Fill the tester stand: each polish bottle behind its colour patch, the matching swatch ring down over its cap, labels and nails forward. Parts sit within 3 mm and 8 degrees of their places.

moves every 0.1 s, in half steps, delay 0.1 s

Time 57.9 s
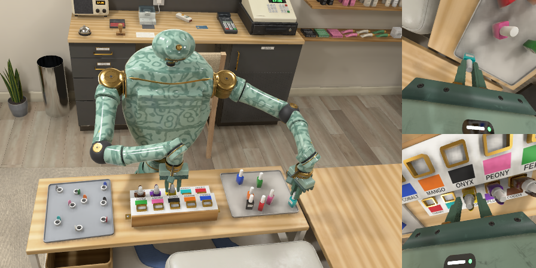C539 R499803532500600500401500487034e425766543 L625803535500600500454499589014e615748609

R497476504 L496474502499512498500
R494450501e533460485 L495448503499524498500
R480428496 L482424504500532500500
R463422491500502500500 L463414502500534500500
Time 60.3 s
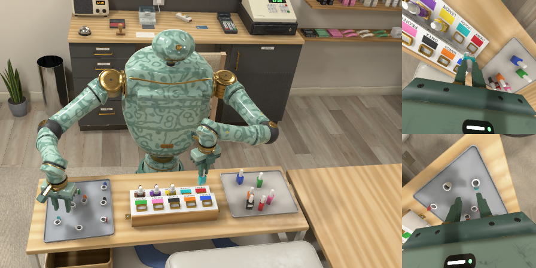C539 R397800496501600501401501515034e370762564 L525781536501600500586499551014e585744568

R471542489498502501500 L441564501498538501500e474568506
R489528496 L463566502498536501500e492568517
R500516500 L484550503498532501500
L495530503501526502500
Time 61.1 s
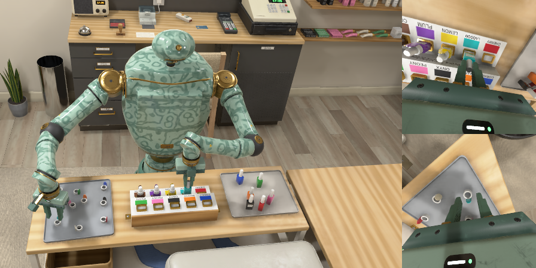C539 R393808493500600500401500517034e372766565 L514796536500600500599500516014e573761566

hold
hold
R499506503
hold
hold
R498504501
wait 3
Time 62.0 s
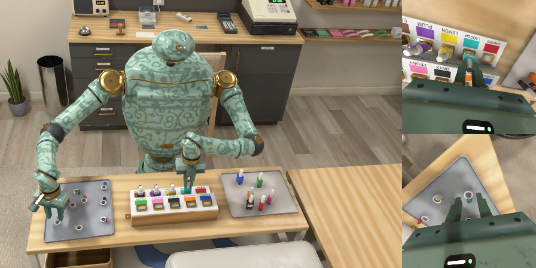C539 R393808493500600500401500517034e372766565 L514796536500600500599500516014e573761566

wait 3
R499512503500506500500 L496502502
R501520502500508500500 L495506503
R501532502 L495510503
R498540501500502500500 L496514502
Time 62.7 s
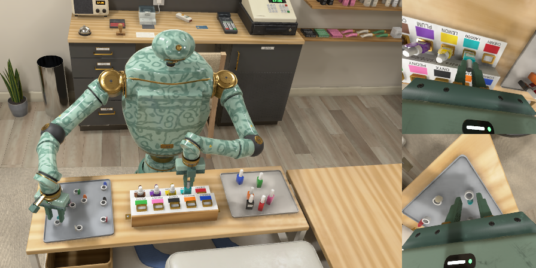C539 R393810493500600500402500520034e372767565 L514797536500600500599500516014e573761566

R498534501 L496516502
R499520503 L496514502
R497510504 L496510502
L496506502
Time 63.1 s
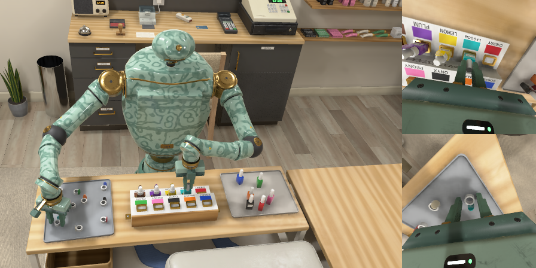C539 R394816493500600500402500521034e373770565 L514800536500600500599500516014e573764567

hold
hold
hold
R498504501500500500466 L496500502501500502518
hold
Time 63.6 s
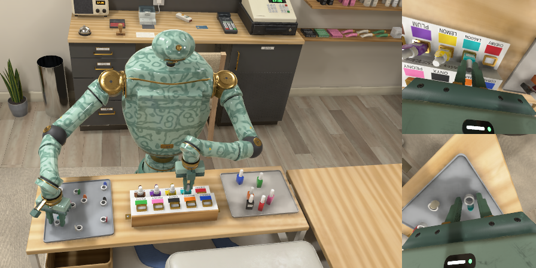C539 R393816493500600500402500521034e373770565 L514801536500600500599500516014e572764567

L496500502500500500500
hold
R497492504 L495488503500496500500
R503468505 L495464504500488500500
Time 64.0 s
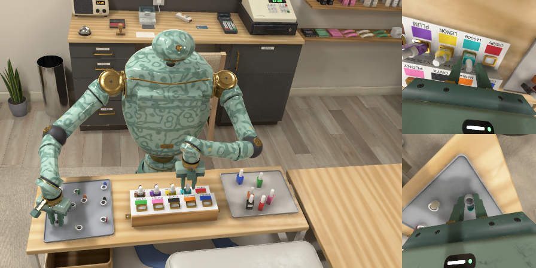C539 R394816493500600500402500521022e374770565 L514801536500600500599500517032e573765567

R520448510499498498500 L512444501500482500500
R547440520 L536434496500476500500
R571448529502496499500 L564444495500472500500e570460527
R587464534502494499500 L585470493500468500500e579484547
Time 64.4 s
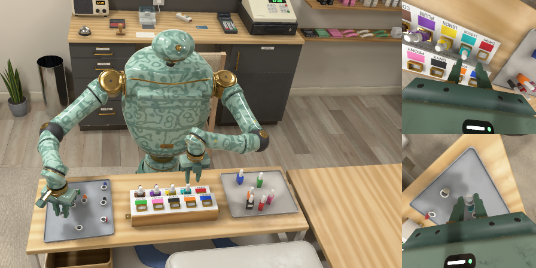C539 R401804496500600499402500519022e371766565 L519789535500600500595500531032e577754565

R597476537502494499500 L598490492500466500500e583500559
R597482537502494499500 L600498491502466499500e578506563
R597484537501492497500 L600500491502466499500
R599486538501490497500 L601502490499466498500
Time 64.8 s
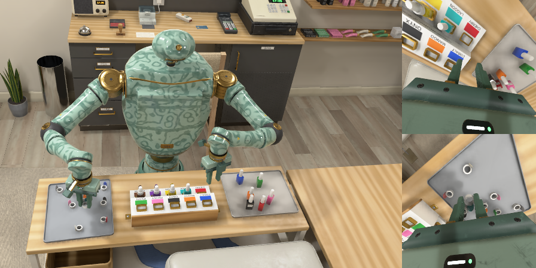C539 R422798503499600499401499515022e373763561 L541786533499600500584500554032e591750574

R599486538502490499500e565490445 L602502492499464498500
R599484538502490499500e573490444 L602502492500464500500
R599484538501490497500 L601500490500464500500
R597484537501490497500 L600500491499464498500
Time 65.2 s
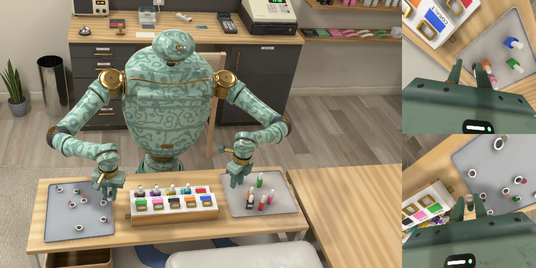C539 R443794510499600500400499507022e381761554 L563787530499600500567501574032e603749585

R597484537501488497500 L600502491501466497500
R597484537500488500500 L600506491499468498500
R597484537500490500500e607480454 L585518493499468498500
R598482536501490497500 L565534496499470498500
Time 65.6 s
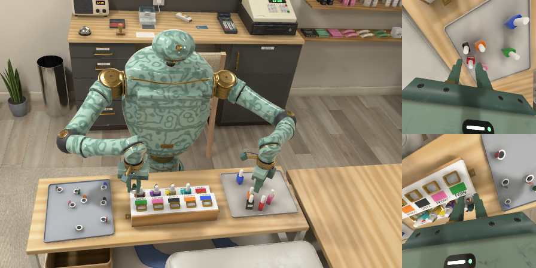C539 R465790518499600500400499499022e394757545 L585788528500600500546500589032e609748594

R597482537501490497500 L537536498499474498500
R597484537499490498500 L513528499499480498500e495526503
R597484537499490498500 L500516500499486498500
R597484537501492497500
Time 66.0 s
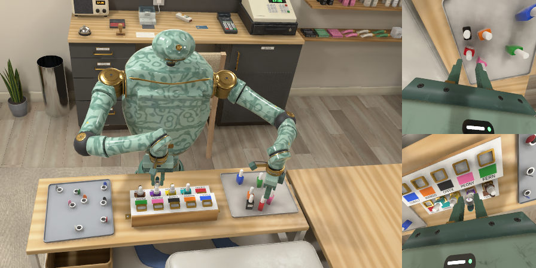C539 R487786525500600500400499491022e411753539 L593795527500600500530500595032e610751597

R597488537501492497500e628486500
R597498537499492498500e631498512
R583518532e618514520
R560538525499496498500e592530527
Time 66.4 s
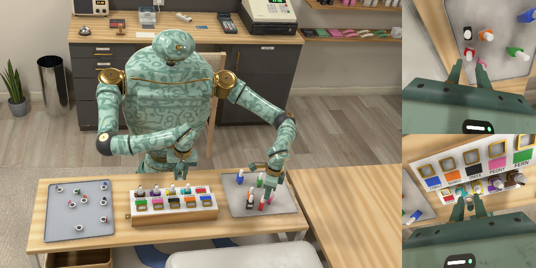C539 R508784532499600500401499486022e432750538 L593795527500600500528500596032e609752597

R534544515e568536528
R512534507
R499522503
hold
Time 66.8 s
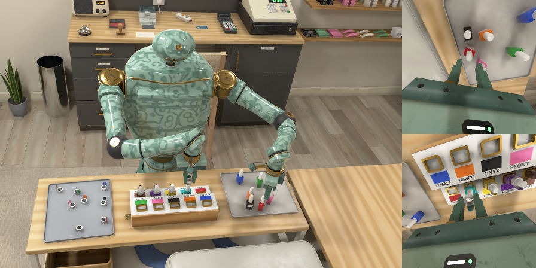C539 R515792535500600500401500484022e441756542 L593795527500600500528500596032e609752597

hold
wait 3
R495498503
hold
R495498503
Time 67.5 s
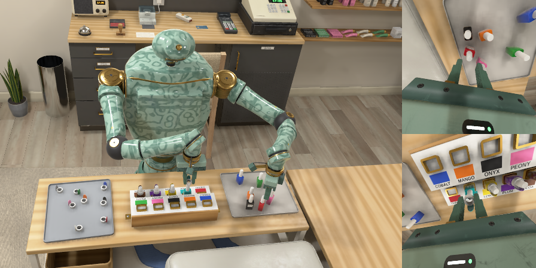C539 R515792535500600500401500484022e441757542 L593795527500600500528500596032e609752597

hold
hold
R495506503 L488506503
R495510503500498500500 L480514505
R495518503 L482526504
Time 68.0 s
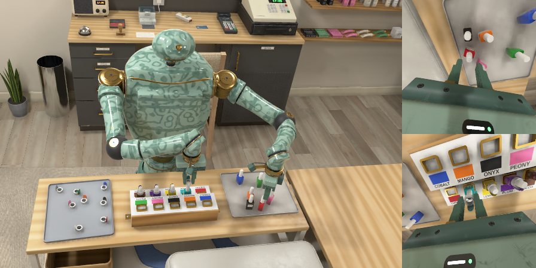C539 R514793535500600500401500484022e440757542 L592796527500600500528500596032e609752597

R496524502 L493532503
R497536504 L497528504
R497542504 L497518504
R496534502 L496506502
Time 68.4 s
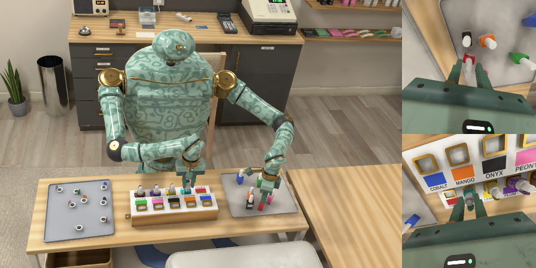C539 R514799535500600500401500483022e440762543 L591802527500600500528500596032e609755598

R496520502
hold
hold
R496500502
R496500502499500498512 L496500502500500500468
